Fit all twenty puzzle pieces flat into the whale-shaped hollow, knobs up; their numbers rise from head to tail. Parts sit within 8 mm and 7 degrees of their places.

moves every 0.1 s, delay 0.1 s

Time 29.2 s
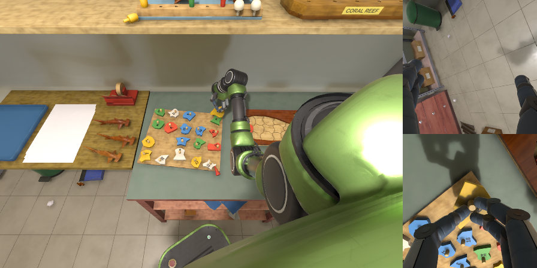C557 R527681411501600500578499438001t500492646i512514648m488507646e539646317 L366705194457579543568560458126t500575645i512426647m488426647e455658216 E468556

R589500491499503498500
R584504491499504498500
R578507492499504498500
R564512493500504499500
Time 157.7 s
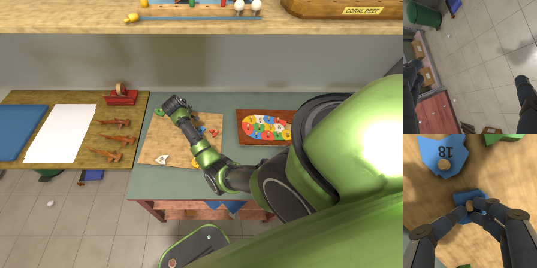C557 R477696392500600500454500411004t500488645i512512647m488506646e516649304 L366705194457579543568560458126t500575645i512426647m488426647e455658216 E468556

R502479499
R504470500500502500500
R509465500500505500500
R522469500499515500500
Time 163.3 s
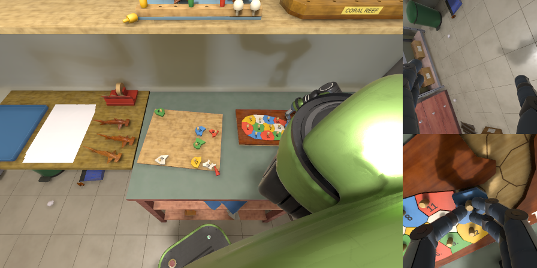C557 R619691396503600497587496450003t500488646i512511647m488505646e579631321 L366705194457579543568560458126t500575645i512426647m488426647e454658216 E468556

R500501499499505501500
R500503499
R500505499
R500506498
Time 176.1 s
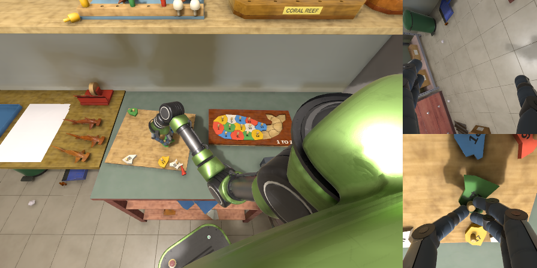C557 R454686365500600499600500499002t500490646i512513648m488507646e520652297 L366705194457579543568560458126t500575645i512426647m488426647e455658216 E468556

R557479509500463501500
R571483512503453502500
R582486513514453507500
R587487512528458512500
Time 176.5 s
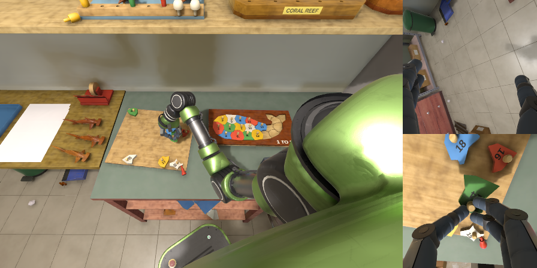C557 R469681368499600501594500533002t500490645i512513648m488507646e525652300 L366705194457579543568560458126t500575645i512426647m488426647e455658216 E468556

R584489509539463511500t500502499i500494497
R577490506545465504500
R565492504547464493500
R555494504545463482500
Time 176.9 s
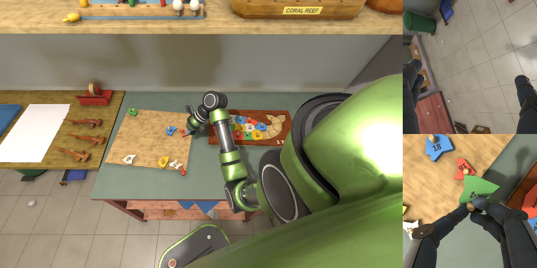C557 R494678372482592535574489566002t500490646i512512647m488507646e535657284 L366705194457579543568560458126t500575645i512426647m488426647e454658216 E468556

R547495504541461473500
R541495504536459467500
R537496503530458462500
R534497503524457458500
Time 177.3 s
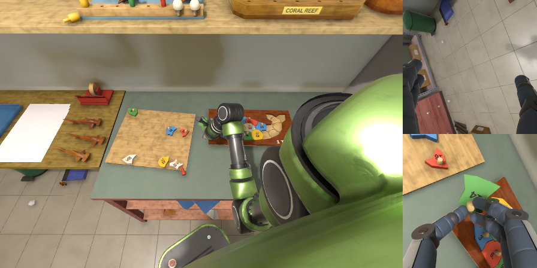C556 R510676375482572567527438574002t500490646i512512647m488507646e538658273 L366705194457579543568560458126t500575645i512426647m488426647e455658216 E468556

R532498503517456455500
R530499504511456453500
R531501505504456452500
R532502506497457452500
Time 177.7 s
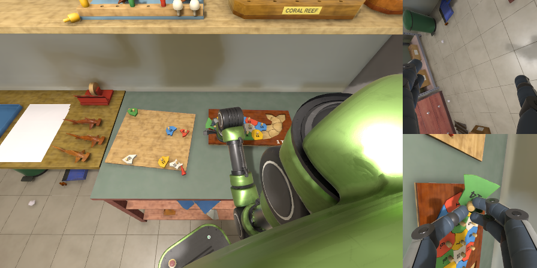C556 R518675377483568571470428562002t500490646i512512647m488507646e539658271 L366705194457579543568560458126t500575645i512426647m488426647e455658216 E468556

R536503507489458452500
R539503508482459454500
R546504510474461458500
R553504512467463464500
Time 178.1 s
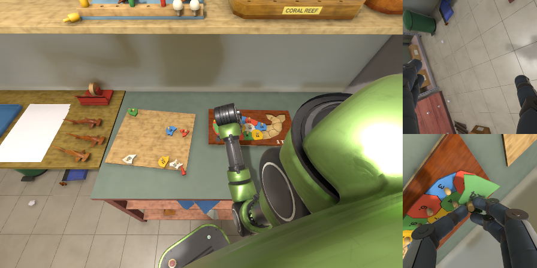C556 R531677379493584553413468538003t500490646i512512647m488507646e537658278 L366705194457579543568560458126t500575645i512426647m488426647e455658216 E468556

R563505515460465475500
R573506517456466485500
R581506517461461493500
R586507516471454498500
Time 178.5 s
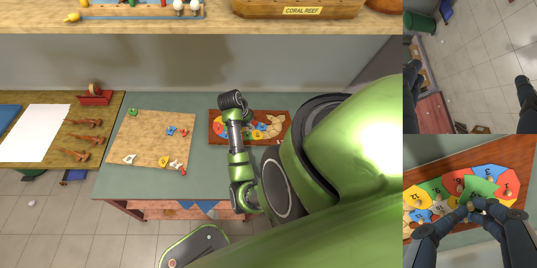C557 R548679383501598518401498513003t500490646i512512647m488507646e538654297 L366705194457579543568560458126t500575645i512426647m488426647e455658216 E468556

R585508513483449501500
R581510512492449501500
R568513510498456501500
R553518508501466500500
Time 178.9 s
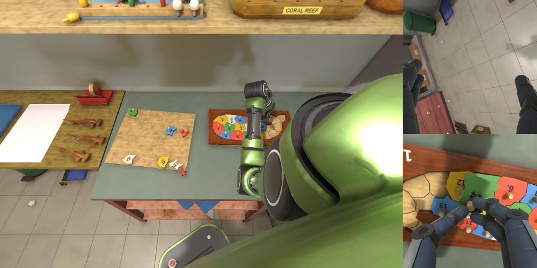C557 R576682387497600495409496458003t500490646i512512647m488507646e545652302 L366705194457579543568560458126t500575645i512426647m488426647e454658216 E468556

R533523505502478500500
R517524502
R506519500
hold
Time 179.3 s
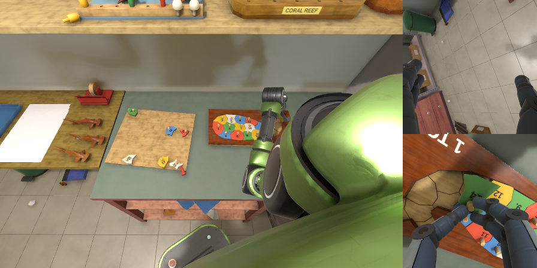C557 R584689388498600496419496442003t500490646i512512647m488507646e547653300 L366705194457579543568560458126t500575645i512426647m488426647e454658216 E468556

hold
hold
hold
L500500499
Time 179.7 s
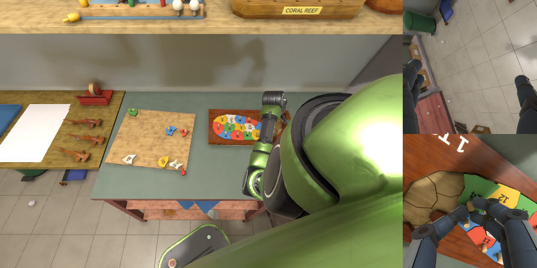C557 R584691389498600496419496442003t500490646i512512647m488507646e547653299 L366705194457579543568560458126t500575645i512426647m488426647e454658216 E468556

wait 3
R499499499
hold
hold
R500499498499499500500
R500499498498497500500
R500500498
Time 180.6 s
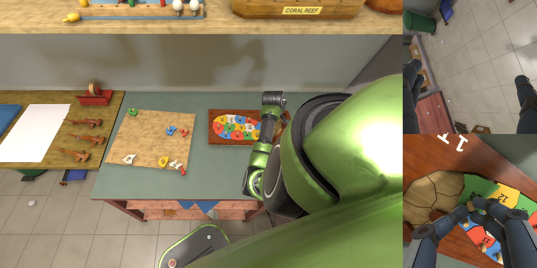C557 R584691388498600496419496441003t500490646i512512647m488507646e547653300 L366705194457579543568560458126t500575645i512426647m488426647e454658216 E468556

R500501498498498500500
R500503498
R500504499
R500505499
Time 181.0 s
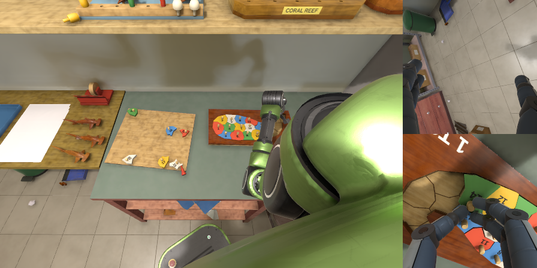C557 R584692388498600494420495440003t500490646i512512647m488507646e547653300 L366705194457579543568560458126t500575645i512426647m488426647e454658216 E468556

R500506499
R500507499
R500507499
R499507499
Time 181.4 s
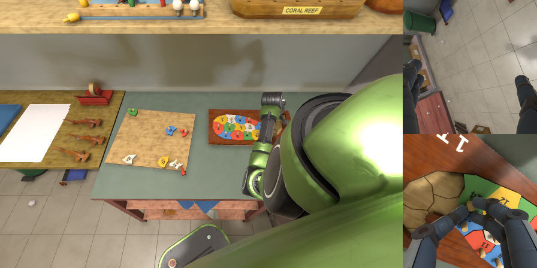C557 R584694388498600494420495440003t500490646i512512647m488507646e547653300 L366705194457579543568560458126t500575645i512426647m488426647e454658216 E468556

R499506499
R499505498502499499500
R500503498506500499500
R500501497507500499500
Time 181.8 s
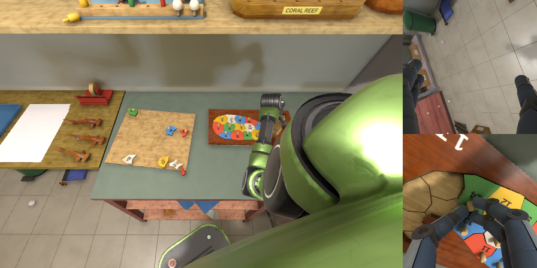C557 R584695388499600494421496439003t500490646i512512647m488507646e547653298 L366705194457579543568560458126t500575645i512426647m488426647e454658216 E468556

hold
R500500498
hold
hold
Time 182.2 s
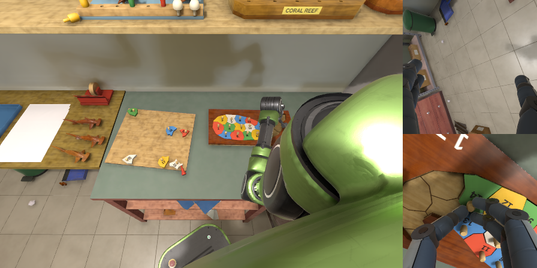C556 R584696388499600500421499439003t500489646i512512647m488507646e546654296 L366705194457579543568560458126t500575645i512426647m488426647e454658216 E468556

Ri500496499
Rt500501500i500499500
Rt500499500i500501500m500501500
Rt500498500i500502500m500503500
R500500499500499500500t500496500i500503500m500504500
R500498499t500495500i500505500m500505500
R500490499t500490500i500509500m500511501
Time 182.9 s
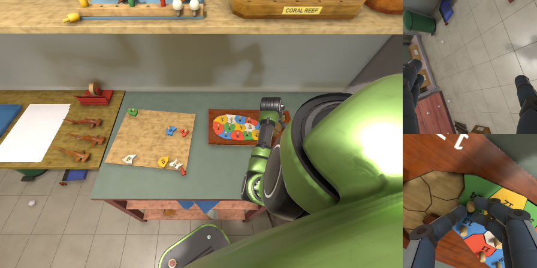C557 R583696388499600500421499439010t500486646i512515647m488510646e546654296 L366705194457579543568560458126t500575645i512426647m488426647e454658216 E468556

R499480499i500506500m500510501
R492473496501499500500m500508501
R482472492500497500500i500501499
R466476485500494500500m500502500
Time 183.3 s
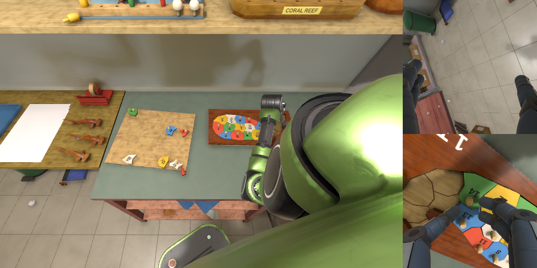C557 R582689387499600500422500438025t500478646i512521647m488520647e546654295 L366705194457579543568560458126t500575645i512426647m488426647e454658216 E468556

R452480479500491500500
R437485474500487500500
R428489470500484500500
R421493467500482500500
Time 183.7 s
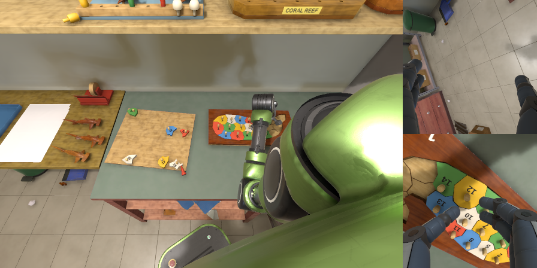C557 R562684380500600500431500428026t500477646i512521646m488521647e541657287 L366705194457579543568560458126t500575645i512426647m488426647e455658216 E468556

R419496465500481500500
R418498465500479500500
R417499465500478501500
R417499465499477501500
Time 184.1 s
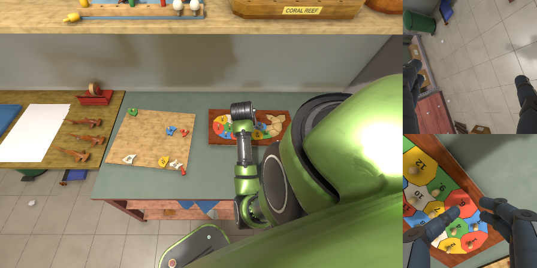C556 R537683369501600501448501414026t500477646i512521646m488521647e538658275 L366705194457579543568560458126t500575645i512426647m488426647e455658216 E468556

R417499465499476501500
R417500466499474501500
R417500466500473501500
R417501466500473501500
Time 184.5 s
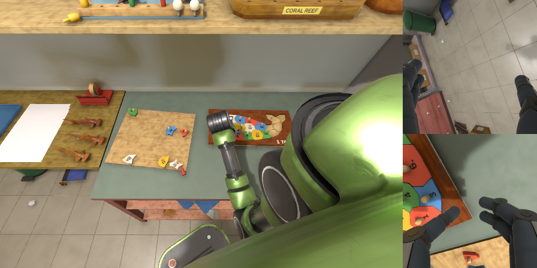C556 R511683359501600501473501404026t500477646i512521646m488521647e539658269 L366705194457579543568560458126t500575645i512426647m488426647e455658216 E468556

R417501466500473501500
R417505466499473501500
R418509466499474501500
R423514468499476501500
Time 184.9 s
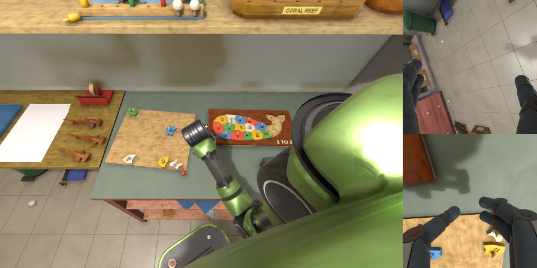C556 R489684350501600501497501400026t500477646i512521646m488521647e540658269 L366705194457579543568560458126t500575645i512426647m488426647e455658216 E468556

R430516471500479501500
R444515477500483501500
R459513483500488501500
R475508490
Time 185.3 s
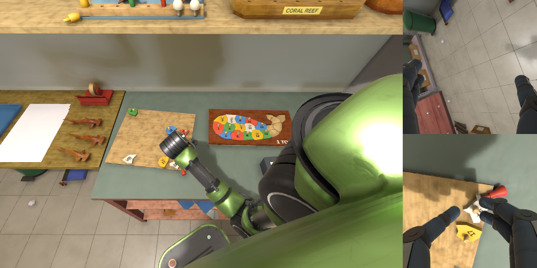C556 R471689342501600501517501401026t500477646i512521646m488521647e537658272 L366705194457579543568560458126t500575645i512426647m488426647e455658216 E468556

R488505495499496501500
hold
hold
hold
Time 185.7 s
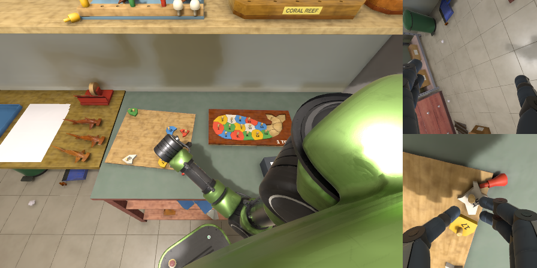C556 R467690341500600500521500402026t500477646i512521646m488521647e536658273 L366705194457579543568560458126t500575645i512426647m488426647e455658216 E468556

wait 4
R502500500
hold
hold
hold
R501505498t500505500i500496500m500496500
R501510497t500506500m500495500
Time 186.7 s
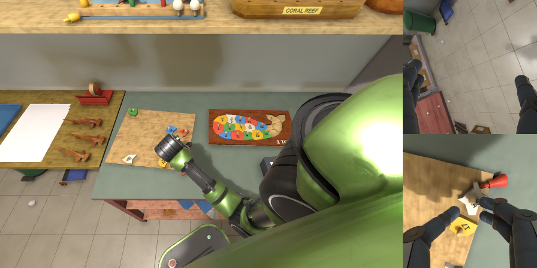C556 R467690341500600500521500402025t500478646i512521646m488520647e536658272 L366705194457579543568560458126t500575645i512426647m488426647e455658216 E468556

R501514497i500496500m500495500
R501514498t500506500i500496500m500495500
R501512499t500506500i500496500m500495500
R501509500t500506500i500496500m500495500
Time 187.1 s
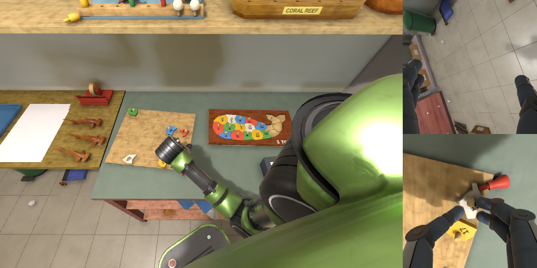C556 R467695340501600500521500402012t500486646i512516646m488514647e537658272 L366705194457579543568560458126t500575645i512426647m488426647e455658216 E468556

R501505500t500506500i500496500m500495500
R501502500501501501500t500506500i500496500m500495500
Rt500501500i500501500m500495500
Rm500495500
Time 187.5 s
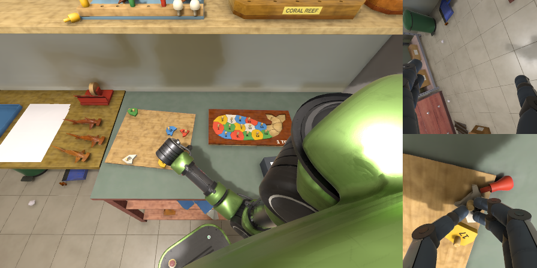C556 R468696341500600500520500402004t500490646i512514647m488509647e538658271 L366705194457579543568560458126t500575645i512426647m488426647e455658216 E468556

R501500499500500500500t500504498i500497499m500499499
Rm500500499
Ri500496499
hold
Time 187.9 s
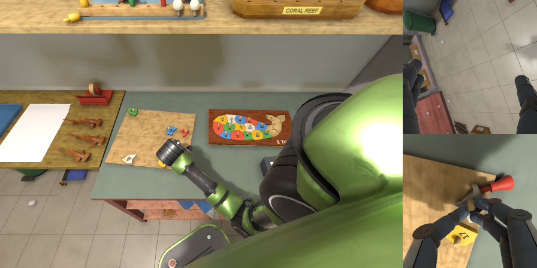C556 R468696340500600500520500402002t500491646i512515647m488507646e538658271 L366705194457579543568560458126t500575645i512426647m488426647e455658216 E468556

R501498500
R500490502
R499479504
R501470504500502500500
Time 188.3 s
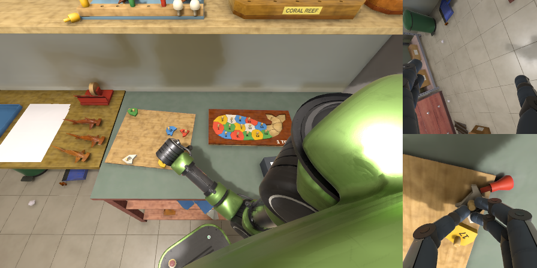C556 R468695341500600500520500402002t500492645i512515647m488507646e537658272 L366705194457579543568560458126t500575645i512426647m488426647e455658216 E468556

R505466504500506500500
R516470507500516500500
R526476511500527500500
R536482515500538500500
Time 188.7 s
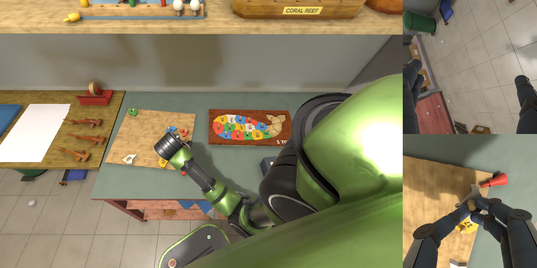C556 R471685343500600500507500400002t500492645i512515647m488507646e535658274 L366705194457579543568560458126t500575645i512426647m488426647e455658216 E468556

R543487518500546499500
R548489520500554499500
R551491521501559499500
R553492522505562502500
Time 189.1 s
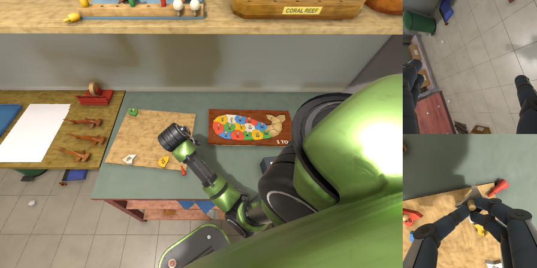C556 R482682348500600500464500407002t500492645i512515647m488507646e533658276 L366705194457579543568560458126t500575645i512426647m488426647e455658216 E468556

R555493522510562504500
R558495523516560508500
R560495523522558511500
R561495522526556516500
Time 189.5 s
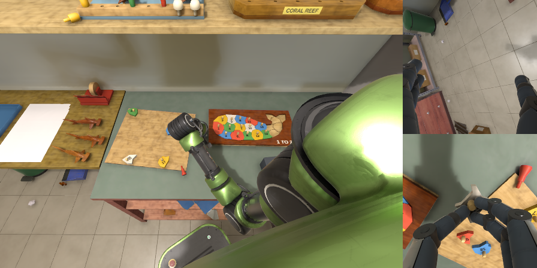C557 R501679356496599514411503454002t500492645i512515647m488507646e534658276 L366705194457579543568560458126t500575645i512426647m488426647e455658216 E468556

R559494521527555519500
R556494520526554523500
R551494518523553527500
R547495517521552530500
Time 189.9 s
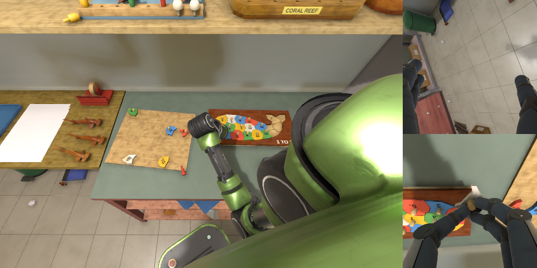C556 R518678364491589544401486509002t500492645i512515647m488507646e539658269 L366705194457579543568560458126t500575645i512426647m488426647e455658216 E468556

R542496515519552533500
R538496513516551535500
R534496512514551537500
R532496511511551539500
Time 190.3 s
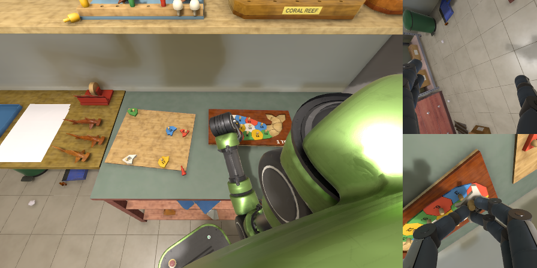C556 R528676369490577563425453547002t500492645i512515647m488507646e540658264 L366705194457579543568560458126t500575645i512426647m488426647e455658216 E468556

R530497511509551539500
R530497512506552538500
R530498512504553537500
R530499513501553537500
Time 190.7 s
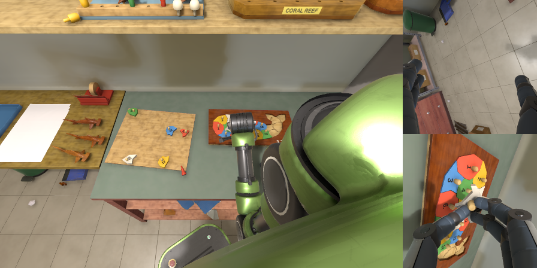C556 R538675373498568573483428567002t500492645i512515647m488507646e539658265 L366705194457579543568560458126t500575645i512426647m488426647e455658216 E468556

R530501513498552538500
R531501513495551539500
R532502514492551539500
R535502515488550538500
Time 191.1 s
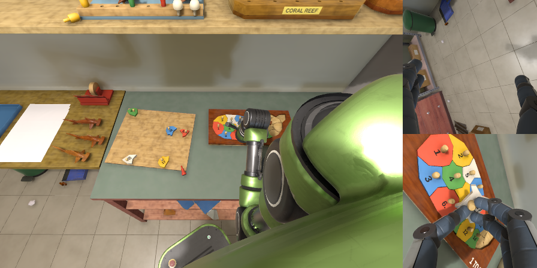C556 R548676377511573568555439557002t500492645i512515647m488507646e539658271 L366705194457579543568560458126t500575645i512426647m488426647e455658216 E468556

R538503517485550537500
R544504520481550535500
R550506523477551532500
R558507528471550527500
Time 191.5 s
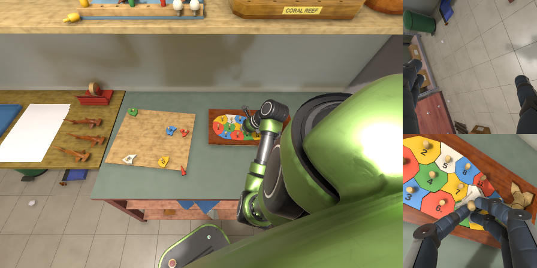C556 R561678383511588547594476523002t500492645i512515647m488507646e544657286 L366705194457579543568560458126t500575645i512426647m488426647e455658216 E468556

R565509531467549522500
R567510531468546516500
R564512529472543511500
R554515523481537507500
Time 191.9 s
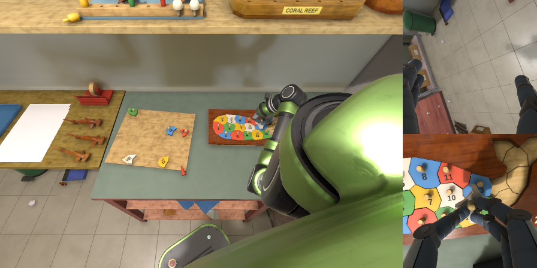C557 R578681391507599514598496483002t500492645i512515647m488507646e557648308 L366705194457579543568560458126t500575645i512426647m488426647e454658216 E468556

R542518517490531503500
R526522509496521501500
R513524504
R505519501500505499500
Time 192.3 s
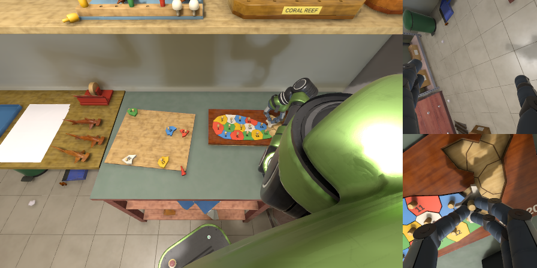C557 R590687396503600499589496454002t500492645i512515647m488507646e563644314 L366705194457579543568560458126t500575645i512426647m488426647e454658216 E468556

hold
R500504499
hold
R500499498501500500500
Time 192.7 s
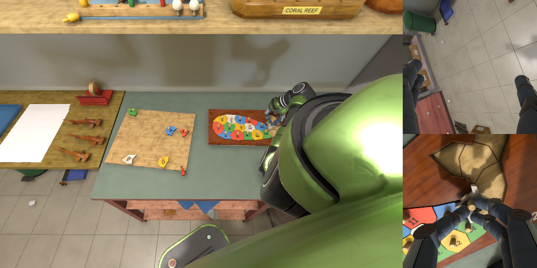C557 R591691397504600499587496451002t500492645i512515647m488507646e563644314 L366705194457579543568560458126t500575645i512426647m488426647e454658216 E468556

hold
hold
R499499499500501500500
R498499499500504499500
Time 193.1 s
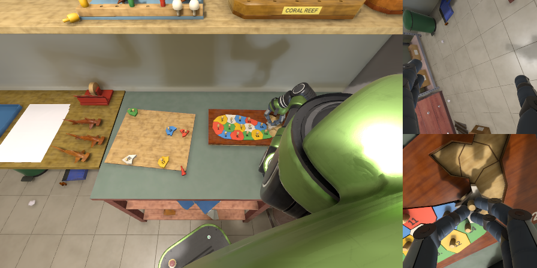C557 R591691396504600499587496451002t500492645i512515647m488507646e563644313 L366705194457579543568560458126t500575645i512426647m488426647e454658216 E468556

R497499498500508497500
R497499498
R498500498501505498500
R499503498
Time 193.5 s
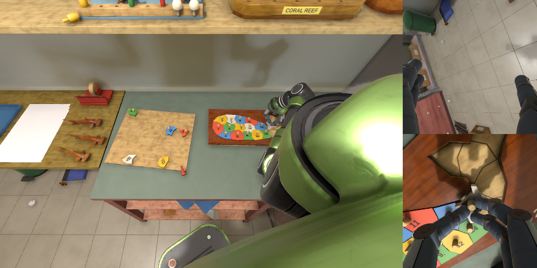C557 R591691396506600499584494445002t500492645i512515647m488507646e561645312 L366705194457579543568560458126t500575645i512426647m488426647e454658216 E468556

R500505499
R500506499
R500506499
R500506499
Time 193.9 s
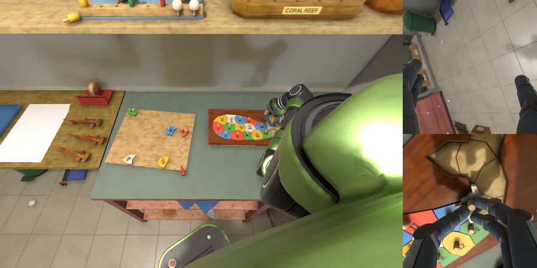C557 R590693396507600499583494445002t500492645i512515647m488507646e561646311 L366705194457579543568560458126t500575645i512426647m488426647e454658216 E468556

R500506499
R499506499500499500500
R499506499500499501500
R500504499501499504500
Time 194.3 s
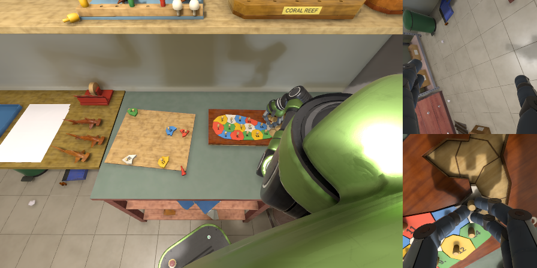C557 R590695396507600499583494445002t500492645i512515647m488507646e561646311 L366705194457579543568560458126t500575645i512426647m488426647e454658216 E468556

R501502499501500507500
hold
R501499498
hold
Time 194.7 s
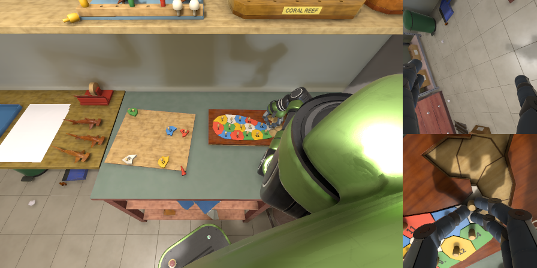C557 R591696397501600500584499445002t500492645i512515647m488507646e562645312 L366705194457579543568560458126t500575645i512426647m488426647e454658216 E468556

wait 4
R499499498
hold
hold
hold
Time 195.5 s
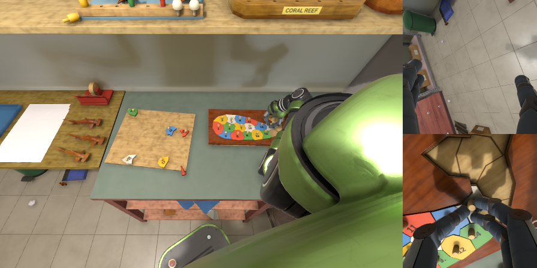C557 R590696396500600500584500445002t500492646i512515647m488507646e562645312 L366705194457579543568560458126t500575645i512426647m488426647e454658216 E468556

Rt500502500
Rt500501500i500499500
Rt500499500i500501500m500501500
Rt500498500i500502500m500503500
Rt500496500i500504500m500504500
R500498499t500495500i500505500m500505500
R500490499t500488500i500509500m500511501
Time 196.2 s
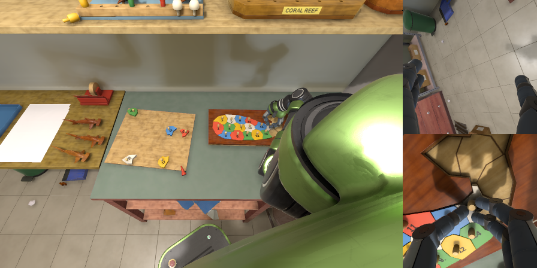C557 R590696396500600500584500445009t500488646i512518647m488511646e562645312 L366705194457579543568560458126t500575645i512426647m488426647e454658216 E468556

R499480499501498500500i500505500
R492473498501493500500i500501500
R483471497500485500500m500504500
R470475497500475500500
